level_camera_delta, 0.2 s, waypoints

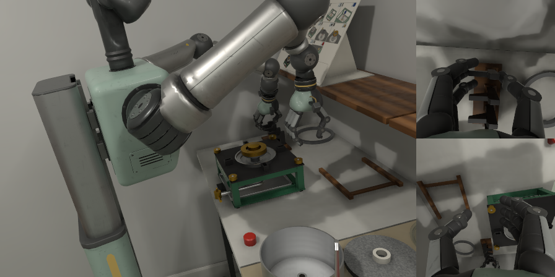R 232 427 924, -1 100 0, -99 -1 -12, 51, tips 0 -35 145, 23 33 146, 0 34 147, -23 33 147. L 177 570 1429, -7 91 40, 99 0 16, 50, tips 0 31 144, 23 -21 145, 0 -37 147, -23 -21 145. Base. Camera 1448, -7 38 92, 99 17 0

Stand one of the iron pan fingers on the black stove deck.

R500500500500500500501t500500500i500500501m500500500r500500499 L500499500500500500485t500485497i500501500m500522496r500501500 B500500500
